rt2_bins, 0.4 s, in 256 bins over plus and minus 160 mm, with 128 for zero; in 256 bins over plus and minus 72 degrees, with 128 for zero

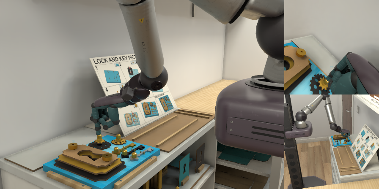R 531 11 65, 25 7 -97, 94 24 26, 0, tips 21 44 80, 18 47 124, 6 43 74, -10 40 66, -23 39 60. Base. Camera 7 582 346, 53 -82 -22, -84 -55 0

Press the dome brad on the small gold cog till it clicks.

0 126 122 148 128 128 128 255 128 128 128 127 129 129 128 128 128 128 128 128 128 128 128 128 128 128
